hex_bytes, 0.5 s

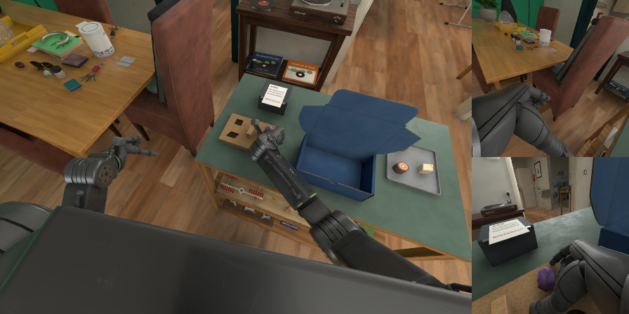R 131 601 465, -21 69 69, 95 0 30, 44, tips 12 -1 103, 12 74 105, 5 36 62, -8 34 54, -18 33 48. L -284 512 331, 57 68 46, 73 -16 -67, 81, tips 13 10 103, 18 -89 104, 3 -89 105, -11 -90 102, -24 -88 86. Base. Camera 630, 0 87 50, 100 0 0

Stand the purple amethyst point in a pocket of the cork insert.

8787FC78B80080080097780A8498088078088018008027FF8008008048037FF80A800800800800800800000800800800800800800800800800800800800800800800800800800
